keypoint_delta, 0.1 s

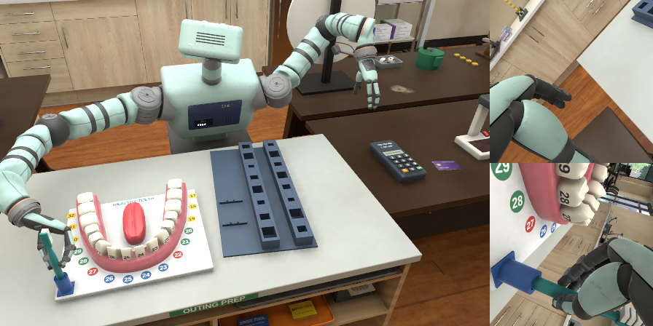R -394 640 532, 22 56 -80, 96 0 27, 9, tips 12 28 105, 18 48 106, 4 50 106. L 361 512 1056, 0 100 0, -26 0 97, 81, tips 13 10 103, 18 -89 104, 3 -90 105. Base. Camera 733, 0 58 81, 100 0 0

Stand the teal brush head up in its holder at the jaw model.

R500501500507501503490501498t503513495i499490496m500495498 L500500500500500499500501499 B500500500
